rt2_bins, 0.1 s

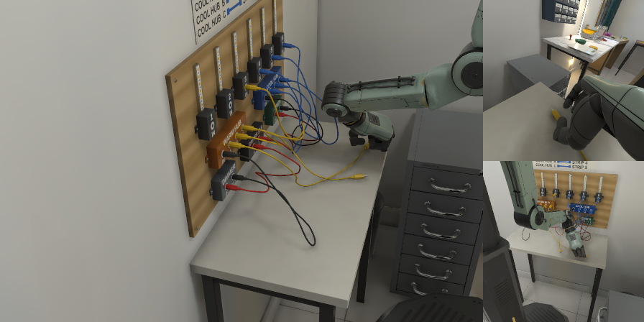R 415 -93 20, 30 -29 -91, -72 -69 -2, 12, tips 22 35 129, 24 78 131, 8 53 90, -14 48 80. Base. Camera -223 1051 780, 61 -59 -53, -72 -69 -6

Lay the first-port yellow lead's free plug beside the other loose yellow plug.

0 130 126 124 129 127 128 228 128 128 128 128 128 128 128 128 128 128 128 128 128 128 128
